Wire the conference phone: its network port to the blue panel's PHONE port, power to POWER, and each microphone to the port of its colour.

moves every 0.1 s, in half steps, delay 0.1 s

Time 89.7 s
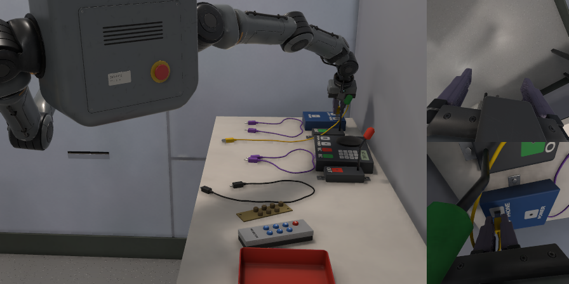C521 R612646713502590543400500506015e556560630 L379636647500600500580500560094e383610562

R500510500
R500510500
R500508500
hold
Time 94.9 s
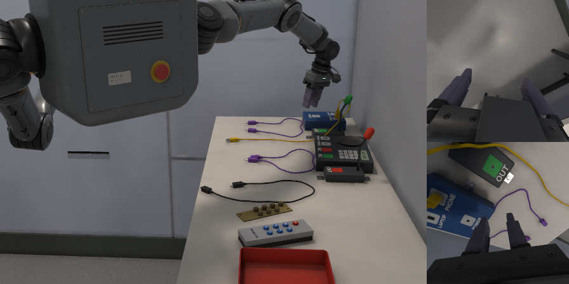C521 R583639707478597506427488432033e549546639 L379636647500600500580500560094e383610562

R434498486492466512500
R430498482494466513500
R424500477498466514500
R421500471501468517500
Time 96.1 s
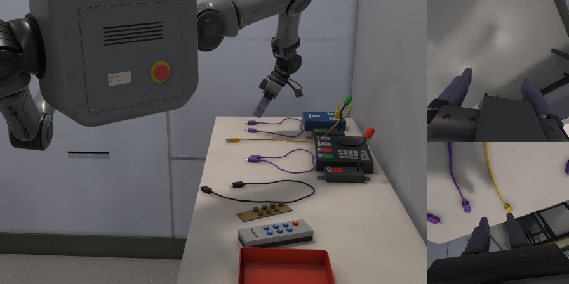C521 R533642689448585492492485401033e555534631 L379636647500600500580500560094e383610562

R416522464518472513500
R424528468517470511500
R432536473516472509500
R458542483510480507500
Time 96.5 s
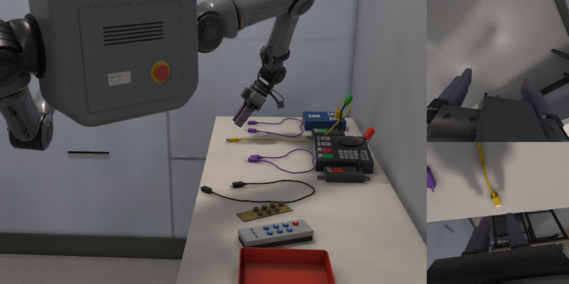C521 R515648681442581491514499401033e556534629 L379636647500600500580500560094e383610562

R487540494506488503500
R500524500
hold
hold
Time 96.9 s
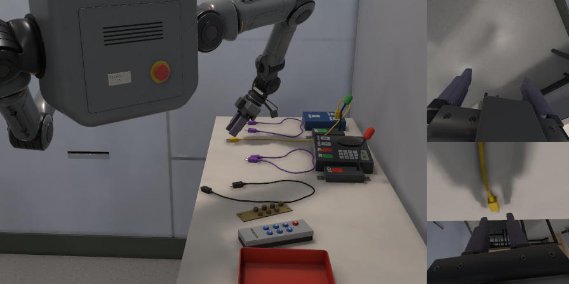C521 R512655680441580490522503402033e556541630 L379636647500600500580500560094e383610562

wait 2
R509494502499500499500
R517492505496498496500
R519498506497498494500
R513508504498498496500
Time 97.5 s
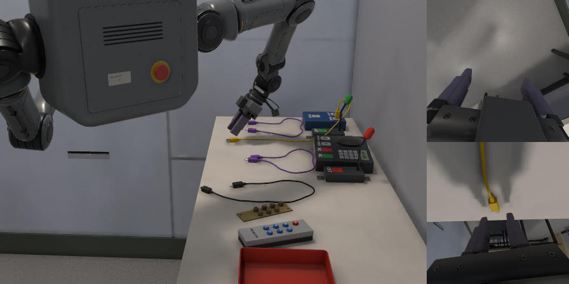C521 R514654680443581488522502403033e556540631 L379636647500600500580500560094e383610562

hold
R501504499499500499500
hold
hold
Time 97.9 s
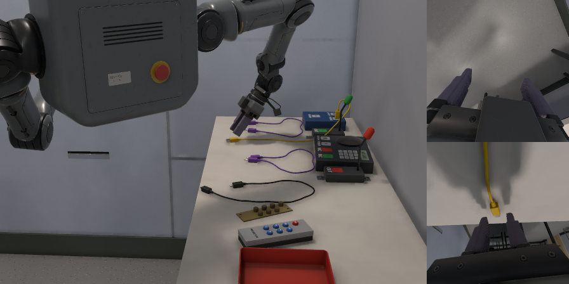C521 R515655681444582487523500403033e556542631 L379636647500600500580500560094e383610562

hold
hold
R500510503500500503500
R500522503499498504500
R501528501499498504500
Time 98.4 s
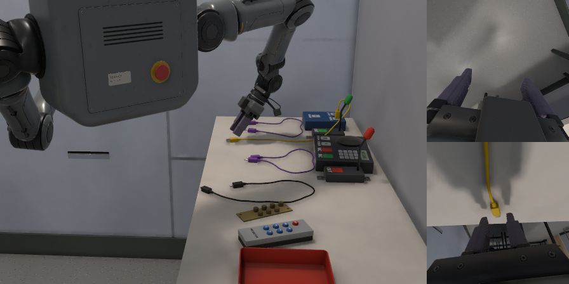C521 R515655681444582487523500403033e556543631 L379636647500600500580500560094e383610562

R501526501500500506500
R501516501
hold
hold
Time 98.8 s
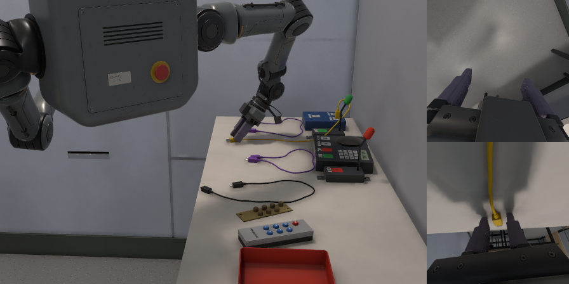C521 R516661681441580486524501403033e555550632 L379636647500600500580500560094e383610562

R500500500500500500475
hold
hold
hold
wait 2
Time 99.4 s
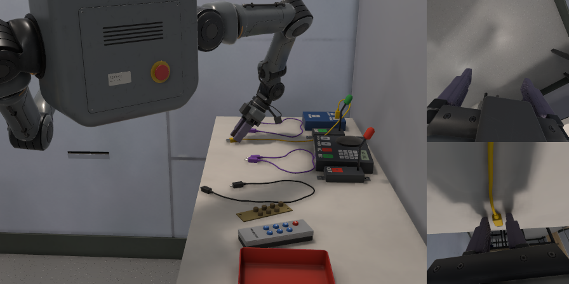C521 R516661681441580486524501403023e555550632 L379636647500600500580500560094e383610562

hold
hold
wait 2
R507484498501498499500
R515466495505496494500
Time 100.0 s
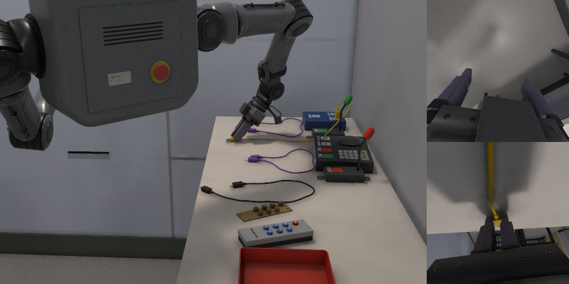C521 R516660681441580486524501403015e555550632 L379636647500600500580500560094e383610562

R525456493514490488500
R535454491520484481500
R543462488523482478500
R547470484523482478500
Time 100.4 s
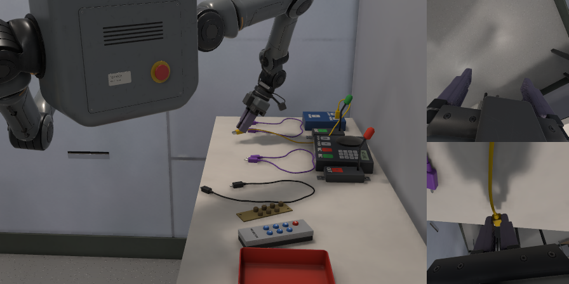C521 R522651680452587491533509406015e555535630 L379636647500600500580500560094e383610562

R550476484525482479500
R552480485525482479500
R552484485523482478500
R549486485523482478500
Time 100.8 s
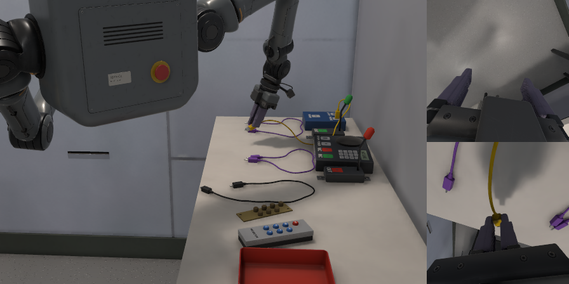C521 R533646676467594503548519414015e554520626 L379636647500600500580500560094e383610562

R549486485523482478500
R550488484523482478500e487460488
R550490484525482479500e488468489
R549490485525482479500
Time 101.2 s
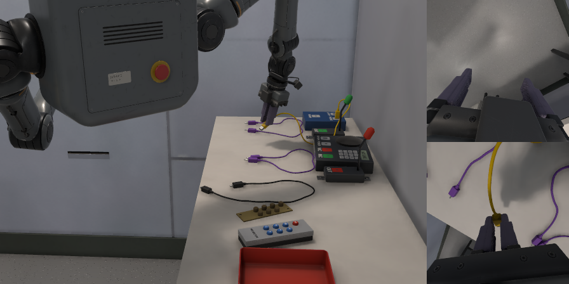C521 R544643673482597516563524426015e551510622 L379636647500600500580500560094e383610562

R548490487525482479500
R550492486523482478500
R550494486523482478500
R549494485525482479500
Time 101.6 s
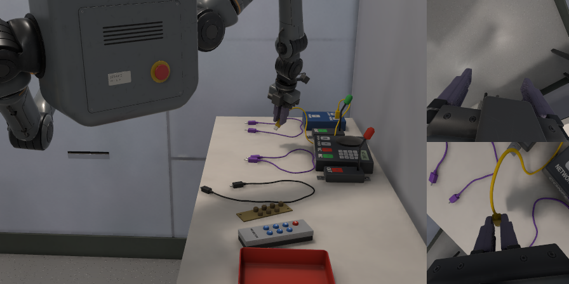C521 R555641670495594532576525440015e550505620 L379636647500600500580500560094e383610562

R550494484525482479500
R552494485524482476500
R550496484526482478500
R549498485525482479500
